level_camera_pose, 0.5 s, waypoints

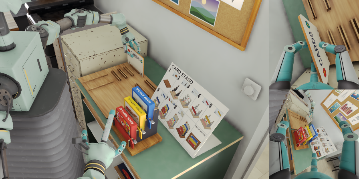R -89 651 551, 10 11 99, 96 -26 -7, 142, tips 0 -82 147, 71 41 147, -71 41 147. L 12 876 1414, 43 83 -36, -79 15 -60, 31, tips 0 24 147, 20 -11 147, -20 -12 147. Base. Camera 1017, 1 64 77, 100 -1 0
R478663388510511599596474493142t500500500i500500500m500500500 L503719604543583464421515440031t500500500i500500500m500500500 B500500500

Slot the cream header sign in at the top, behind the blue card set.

L503719604543583464421515440014t500485499i495503500m505503500
